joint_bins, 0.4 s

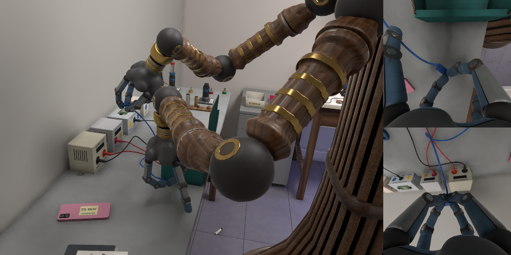R joints 21 46 -72 110 15 -110 25, 702 -4 1038, 53 -14 -84, 73 57 37, 10, tips 0 -8 178, 10 1 179, 1 22 179, -19 -2 177. L joints 59 58 -109 117 54 -89 106, 521 184 860, 0 -1 -100, -75 -67 1, 2, tips 0 12 163, 131 0 169, 0 -9 160, -132 0 169. Torso joints 441. Base. Camera 329 1040 1465, 13 -90 -42, -98 -17 5

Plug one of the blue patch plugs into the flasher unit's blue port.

146 124 129 141 134 138 117 0 128 128 128 128 128 128 128 128 128 128 128 128 106 163 149 117 166 134 29 0 128 128 128 129 128 128 128 127 129 127 128 127 128 128 128 128
